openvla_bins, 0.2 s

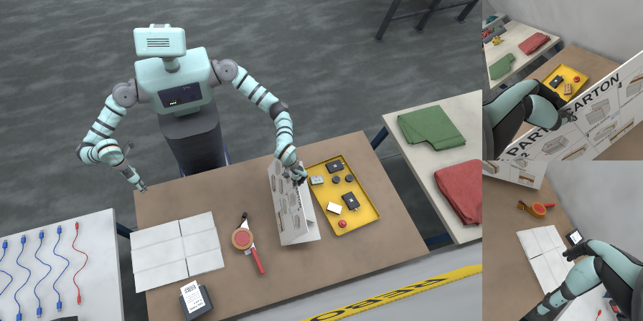R -435 84 1190, -9 30 95, 60 77 -19, 81, tips 13 -10 103, 18 89 104, 3 90 105. L 239 104 1228, -16 71 68, -98 -3 -21, 0, tips 13 -34 104, 18 -43 105, 3 -43 104. Base. Camera 1480, -2 -43 -90

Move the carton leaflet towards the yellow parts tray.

128 128 128 128 128 128 255 128 128 128 128 128 128 128 128 128 121 142 121 128 124 116 0 127 128 129 128 128 128 128 128 129 128 128 128
